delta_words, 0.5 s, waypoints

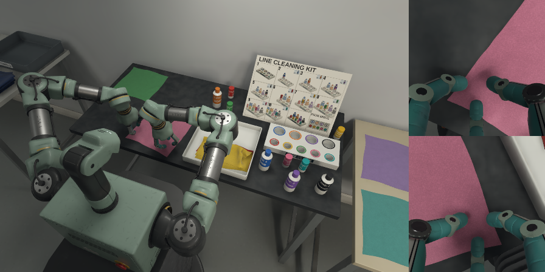R -156 905 734, 15 97 18, 17 15 -97, 30, tips 0 -22 146, 19 11 147, -21 14 147. L -330 905 824, 1 97 24, 78 -16 60, 29, tips 0 22 146, 19 -11 146, -20 -13 147. Base. Camera 946, 0 76 65, 100 0 0

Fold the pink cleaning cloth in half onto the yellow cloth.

R right 6 up 7 away 10 tipnear 1 tipleft 1 close 1t500500501i500500500m502498500 L right 4 up 7 away 10 tipnear 1 close 1t500500501i500500500m501501500 B500500500
